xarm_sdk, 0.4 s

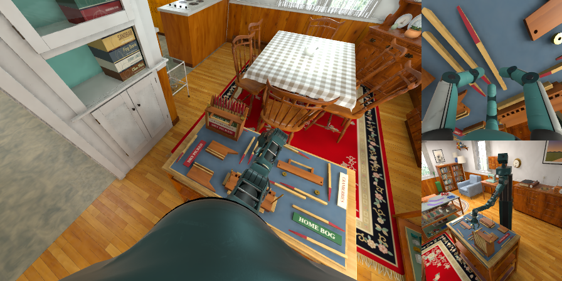R 565 -292 945, -2 -2 -100, -100 4 1, 33, tips 0 -25 153, 21 12 152, -21 12 152. Base. Camera 103 1 1687, 59 1 -81, 1 -100 0
arm.set_servo_cartesian([565.0, -292.1, 945.2, 179.2, -1.2, -92.3])
arm.set_gripper_position(188)
arm.move_thumb(0.0, -25.2, 152.7)
arm.move_index(21.1, 12.2, 152.4)
arm.move_middle(-21.3, 12.3, 152.3)
base.move(0.0, 0.0, 0.0)

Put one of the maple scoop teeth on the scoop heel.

arm.set_servo_cartesian([565.5, -288.9, 922.9, 179.8, -0.2, -93.9])
arm.set_gripper_position(191)
arm.move_thumb(0.0, -25.2, 152.9)
arm.move_index(21.4, 12.3, 152.5)
arm.move_middle(-21.2, 12.2, 152.5)
base.move(-0.1, 0.0, 0.0)
